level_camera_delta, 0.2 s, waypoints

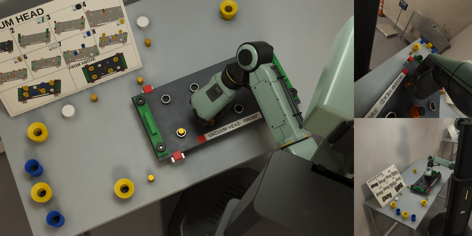R 101 1318 457, 0 100 0, -85 0 -52, 5, tips 20 37 148, 22 69 151, 8 54 76, -14 52 67. Base. Camera 2245, 1 94 33, 100 -1 0

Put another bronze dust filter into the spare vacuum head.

R500503500500500500495t502512497i502487496m500499501r500500500 B500500500
